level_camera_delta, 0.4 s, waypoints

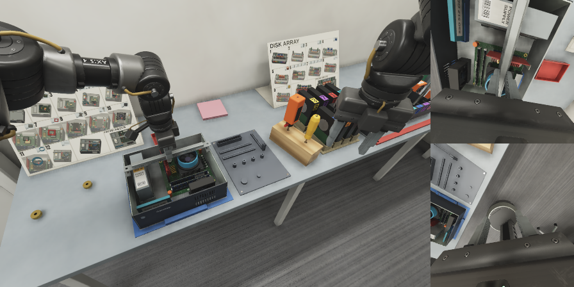R 289 340 316, 0 100 0, 93 0 -36, 56. L -153 524 446, 0 100 0, -38 0 92, 13. Base. Head -3 47. Camera 647, 0 73 68, 100 0 0

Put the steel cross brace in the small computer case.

R500500500500501500500 L498509500500500500487 B500500500 E501500
